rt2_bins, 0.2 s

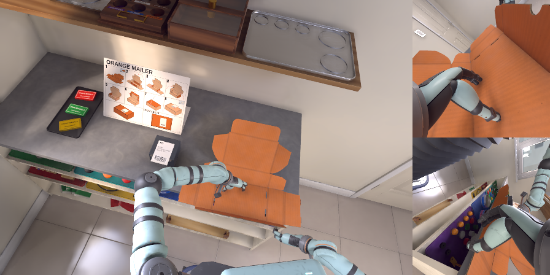R 352 -196 878, 49 1 -87, -2 100 0, 45, tips 12 10 105, 18 68 106, 4 68 105. L 497 42 874, 2 -1 -100, -32 95 -2, 77, tips 13 6 104, 18 -84 105, 3 -84 105. Base. Camera 33 168 1967, 54 5 -84, 22 -97 9

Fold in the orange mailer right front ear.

0 129 121 128 129 134 129 113 128 128 128 128 128 128 128 128 128 128 128 128 128 128 128 16 128 128 128 128 128 128 129 129 129 128 128 128
